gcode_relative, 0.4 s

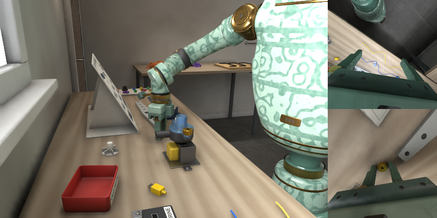R 372 -336 16, 0 1 -100, -84 -54 0, 36. L 319 249 286, -1 0 -100, -1 100 0, 110. Base. Camera 847 327 366, -57 -77 -30, -81 59 0

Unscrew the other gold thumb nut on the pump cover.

T1 G91 G1 X-0.3 Y-0.2 Z9.2
